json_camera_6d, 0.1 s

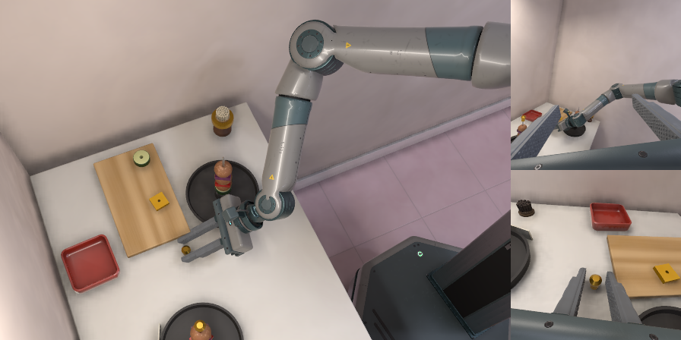R -162 186 1307, -79 44 43, -25 -87 43, 36. L 373 241 759, -61 -69 39, 74 -67 -3, 128. Camera 1285, 6 -46 -89
{"right": {"position": [-0.162, 0.186, 1.307], "rotation": [-0.558, -0.231, -0.797, -0.253, -0.867, 0.428], "gripper": 0.036}, "left": {"position": [0.373, 0.241, 0.759], "rotation": [-0.283, -0.271, -0.920, 0.740, -0.672, -0.030], "gripper": 0.128}}

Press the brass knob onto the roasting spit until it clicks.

{"right": {"position": [-0.162, 0.188, 1.312], "rotation": [-0.553, -0.230, -0.801, -0.252, -0.870, 0.424], "gripper": 0.000}, "left": {"position": [0.373, 0.241, 0.759], "rotation": [-0.282, -0.271, -0.920, 0.741, -0.671, -0.029], "gripper": 0.128}}
